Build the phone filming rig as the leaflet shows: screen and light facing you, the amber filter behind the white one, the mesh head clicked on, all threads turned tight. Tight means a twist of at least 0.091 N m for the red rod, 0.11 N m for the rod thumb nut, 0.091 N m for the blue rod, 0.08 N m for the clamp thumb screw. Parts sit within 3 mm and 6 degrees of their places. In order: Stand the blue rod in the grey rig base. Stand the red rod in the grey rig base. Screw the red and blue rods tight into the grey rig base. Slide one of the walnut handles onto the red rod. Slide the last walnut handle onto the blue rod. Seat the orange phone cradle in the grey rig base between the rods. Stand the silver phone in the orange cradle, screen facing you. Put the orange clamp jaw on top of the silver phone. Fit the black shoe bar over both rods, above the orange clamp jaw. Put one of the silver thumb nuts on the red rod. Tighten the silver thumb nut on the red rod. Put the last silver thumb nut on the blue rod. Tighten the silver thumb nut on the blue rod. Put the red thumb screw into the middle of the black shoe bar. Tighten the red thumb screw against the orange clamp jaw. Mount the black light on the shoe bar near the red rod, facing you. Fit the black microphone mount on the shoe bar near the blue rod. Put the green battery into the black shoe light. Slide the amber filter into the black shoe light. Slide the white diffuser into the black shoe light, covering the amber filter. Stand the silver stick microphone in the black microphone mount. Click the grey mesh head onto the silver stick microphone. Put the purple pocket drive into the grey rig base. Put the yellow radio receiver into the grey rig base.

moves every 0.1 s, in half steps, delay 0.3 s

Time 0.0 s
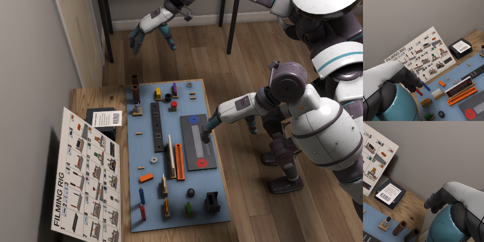C553 R476720503500600500401500487119t521486652i530630654m506630655e523704614 L537711401500600500599500512119t521514652i530370654m506370654e639726352

hold
R500494500e497510496 L500494500
R502482500e491522485 L502482500e490496502
R502468500e490524477 L502468502e480492503
R502456500e492514475 L500456502e476484504
R500444500500500502500e495502472 L500446500e470478505
R502448500e497494474 L502446500e475476506
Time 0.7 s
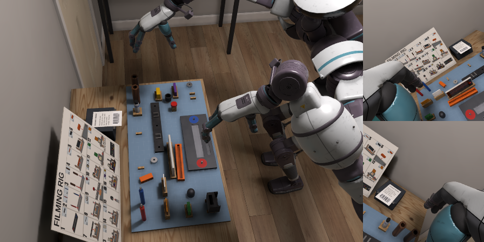C553 R476717503500600500401500487119t521486652i530630654m506630655e522708611 L537708401500600501599500512119t521514652i530370654m506370654e637725352

R500452500e498488478 L500452500498500500500e481472505
R500460500e501486482 L500458500e487472504
R500458500e501482482 L498456500e487470504
R498456500e501480482 L498454500500500500500e489468504
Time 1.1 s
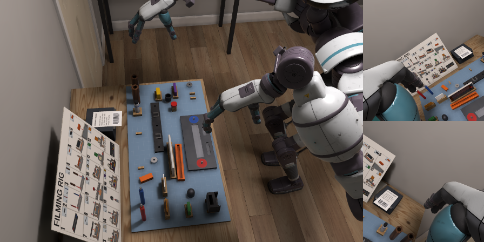C553 R476706503499600500401499487119t521486652i530630654m506630655e521707607 L537698401499600501599500512119t521514652i530370654m506370654e632721353

R498460500e501482482 L500458500e491468504
R500464500e501486482 L500462500e491474504
R500464500e500488480 L500464500e491474504
R500468498e500494478 L498468500e491476504
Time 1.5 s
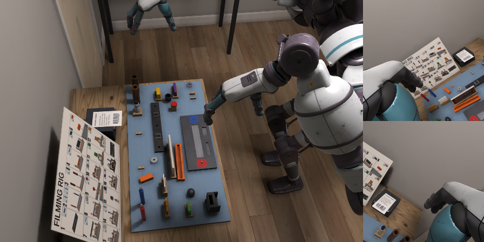C553 R476697503499600500401499487119t521486652i530630654m506630655e521704603 L537688401499600500599501512119t521514652i530370654m506370654e629714354

R500476498e502502475 L498476500e492480503
R498488498502500498500e502510477 L498486500e503482504
R498500500e501514484 L498498500e503492504
L500504500500500498500
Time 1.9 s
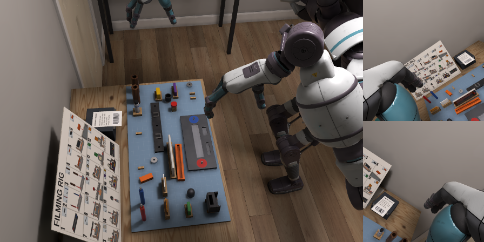C553 R476690503499600500401499487119t521486652i530630654m506630655e522702599 L537681401499600500599501512119t521514652i530370654m506370654e627708355

L500500500
hold
hold
B500501500
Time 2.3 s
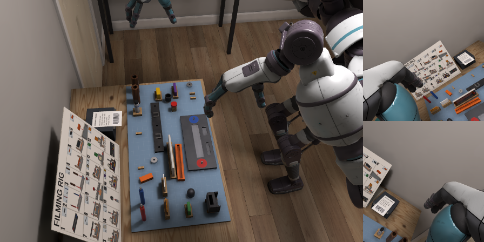C553 R476690503501600500401501487119t521486652i530630654m506630655e522704596 L537681401500600500599500512119t521514652i530370654m506370654e627707355

B500504500
L500500498 B499509500
B499514500
B499519500
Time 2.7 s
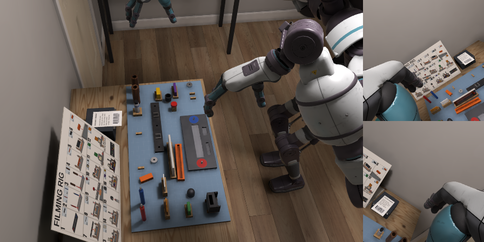C553 R476689503500600500401500487119t521486652i530630654m506630655e522704596 L537680401500600500599500512119t521514652i530370654m506370654e627707355

B498523501
B498527501
B498530501
B498533500
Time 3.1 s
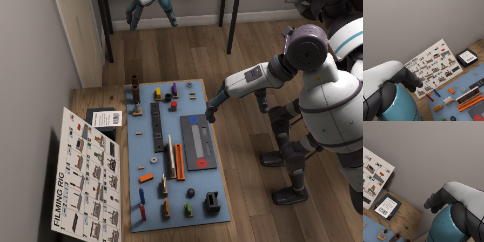C553 R477689497500600500401500487119t521486652i530630654m506630655e523704590 L538680395500600500599500512119t521514652i530370654m506370654e628707350

B497535500
B497537500
B497538501
B497538501
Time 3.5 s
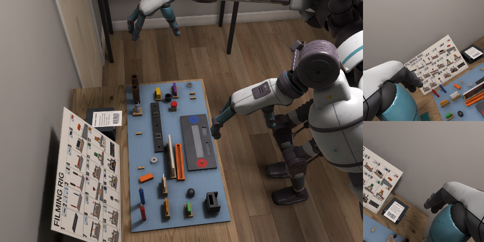C553 R480689483500600500401500487119t521486652i530630654m506630655e525704578 L541680382500600500599500512119t521514652i530370654m506370654e631707338

B497538501
B498538501
B498536501
B498534500
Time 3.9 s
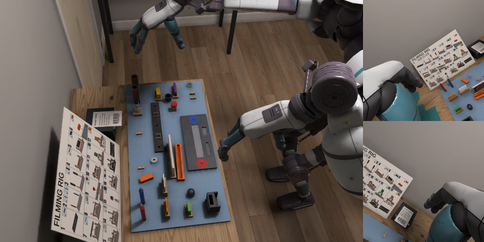C553 R483689467500600500401500487119t521486652i530630654m506630655e528704562 L544680365500600500599500513119t521514652i530370654m506370654e634707322

B498531500
B498528500
B498524501
B498521501
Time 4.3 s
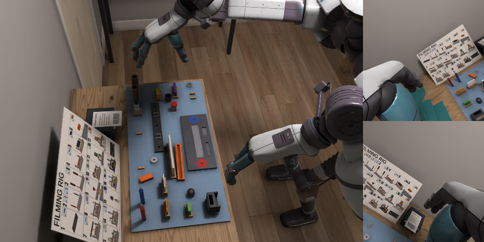C553 R486689451500600501401500487119t521486652i530630654m506630655e531704546 L547680350500600500599500513119t521514652i530370654m506370654e638707307

B499516500
B499511500
B499506500
L499498504500500500500
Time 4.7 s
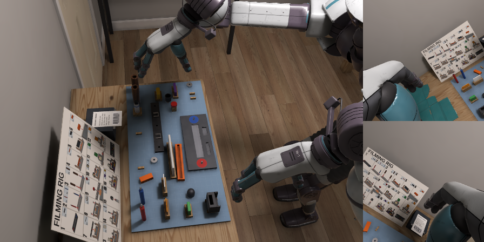C553 R488689441500600501401500486119t521486652i530630654m506630655e533704536 L550680340500600500599500513119t521514652i530370654m506370654e640707296

hold
hold
hold
hold
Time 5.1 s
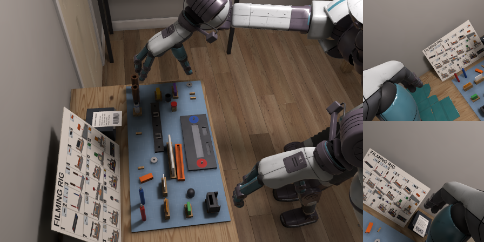C553 R489689439500600501401500486119t521486652i530630654m506630655e534704533 L550680338500600500599500513119t521514652i530370654m506370654e641707293

hold
hold
hold
hold
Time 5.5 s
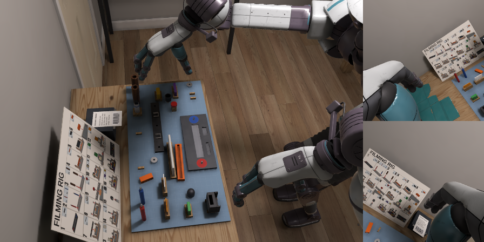C553 R489689440500600500401500486119t521486652i530630654m506630655e534704533 L550680338500600500599500513119t521514652i530370654m506370654e641707293

hold
Li501500500m501500500
Li503500500m502500500
Li503500500m503500500
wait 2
Li501500500
hold
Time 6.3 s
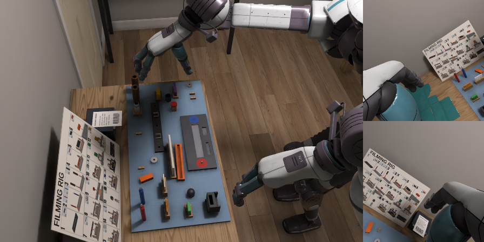C553 R489689440500600500401500486119t521486652i530630654m506630655e534704533 L550680338500600500599500513119t521514652i532371654m508370654e641707293

hold
hold
Ri501500500m501500500
Ri503500500m502500500
Ri503500500m503500500
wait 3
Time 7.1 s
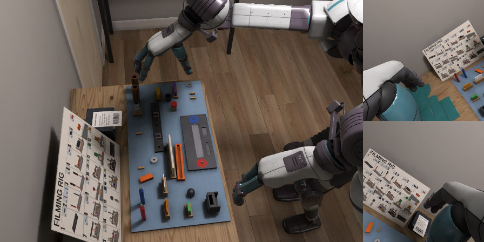C553 R489689440500600500401500486119t521486652i532629654m507630655e534704533 L550680338500600500599500513119t521514652i534371654m509370654e641707293

hold
R495518485500494500500t500501500i501496501m500499500e501494508 L512520490500504500500t500499500i500504501m500501500
R490536467500490502500t500504501i501493501m500496500e502490514 L523540480500510502500t500496501i500507501m500505500
R491542461500488502500t500507501i500490501m500492500e501484516 L530546474500512502500t500493501i500510501m500508500e639460484
R493536461498488502500t500509501i500490500m500490500e500488512 L528542475500512502500t500491501i500510500m500510500e653424491
R490534467498488502500t500510501i500490500m500489500e500504502 L525538481501510504500t500490501i500510500m500510500e653398501
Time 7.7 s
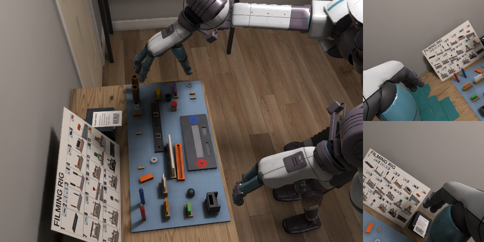C553 R488692438500600501401500484119t521487652i534627654m509630654e534702534 L551683337500600500599500511119t522513652i534373654m509370654e650706292

R489536472498488502500t500511500i500490500m500489500e501516494 L522536484501510504500t500489500i500510500m500511500e643392515
R489538470498488500500t500511500i500490500m500489500 L523538482503510504500t500489500i500510500m500511500e624406523
R487546460498486500500t500510500i500489500m500489500 L528550475503512504500t500490500i500511500m500511500e615418530
R482558446498482502500t500510500i500489500m500489500 L538562463503514506500t500490500i500511500m500511500e616430538
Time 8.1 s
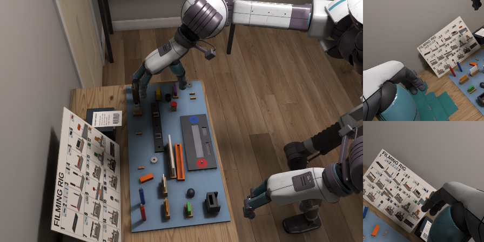C553 R486699430499600501403499476100t522497653i534615655m509619654e534701535 L556691333499600499600501503100t522503653i534385655m509381654e672694290

R482568434497480505500t500510500i500489500m500489500 L545576456503518506500t500490500i500511500m500511500
R479578429497478505500t500510500i500490500m500489500 L549588453503522506500t500490500i500511500m500511500
R477584425497474505500t500510500i500489500m500489500 L538598453503526506500t500490500i500511500m500511500
R474588423496474503500t500509500i500494500m500489500e504542463 L513604459503530508500t500491500i500506500m500511500
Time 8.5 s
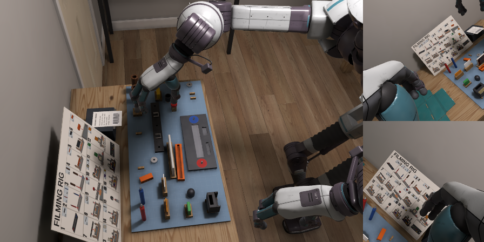C553 R483709422498600500406498466073t522510654i534601655m509605654e534707531 L562701328497600500600503494073t522490654i534399655m509395654e696677296

R474588421496474503500t500509500i500494500m500495500 L478602469503534508500t500491500i500506500m500506500
R474588421497474505500t500509500i500496500m500495500 L437584489501532506500t500491500m500505500
R474592421497474505500t500501499i500496499 L408562506501530504500t500498499i500504499
R472586424497474505500t501510497i499493498m500492498 L392540521501524504500t500490497i499507498m500508498
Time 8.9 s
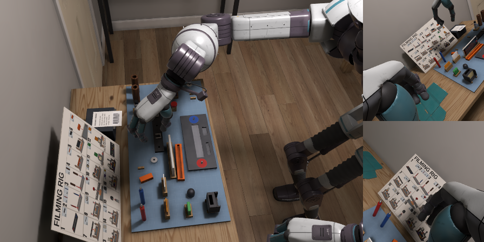C553 R479726407496600498413496450048t522522654i534589655m509591655e534716523 L569721319493600502597508475047t522478654i534412655m509409654e711673301

R475582429494476503500t500502500i500499500m500498500e508532452 L387524526501520504500t500499500i500501500m500502500
R482566442494480503500t500503500i500499500m500499500 L388516530501518504500t500497500i500501500m500501500
R488548457496484503500t500509499i500496500m500496499 L388516530503518506500t501491499i500503500m500503499
R494524477t499499500i500502500m500501500 L388516530503518506500t500500501i500498500m500499500
